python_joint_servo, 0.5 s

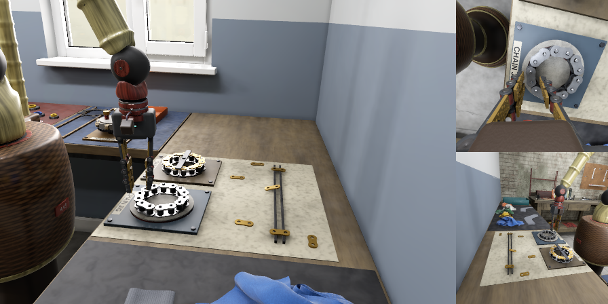R joints 3 -1 43 111 1 27 -109, 435 -21 878, 0 1 -100, 97 26 1, 32. Torso joints 208. Base. Camera 749 -735 1261, -13 92 -37, 99 15 4
arm.servo_j([0.058, -0.024, 0.744, 1.940, 0.016, 0.474, -1.905])
arm.gripper.move(0.032)
torso.move(0.208)
base.move(0.000, 0.000, 0.000)

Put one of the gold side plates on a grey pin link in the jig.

arm.servo_j([0.070, 0.182, 0.668, 1.685, 0.003, 0.607, -1.835])
